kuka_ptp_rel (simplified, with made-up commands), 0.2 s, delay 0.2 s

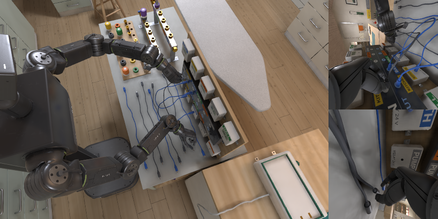R joints 34 0 -42 56 -36 -77 29, 599 -167 21, -2 -74 -67, 100 -2 0, 12, tips 12 22 104, 13 56 105, 6 36 61, -8 34 55, -18 32 49. L joints 49 42 -52 95 67 -42 -68, 629 136 213, 74 0 -68, -1 100 -1, 2, tips 11 -28 104, 14 -47 106, 5 -38 53, -8 -36 47, -18 -35 43. Torso joints 845. Base. Camera 381 -348 1046, 13 38 -92, 95 -31 0

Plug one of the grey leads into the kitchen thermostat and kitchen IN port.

R: PTP_REL {A1 -2.12, A2 3.74, A3 -0.62, A4 7.28, A5 2.68, A6 2.54, A7 -5.19}
R: SET_little({little_x -0.2, little_y 1.0, little_z 0.9})
L: GRIP(0.0)
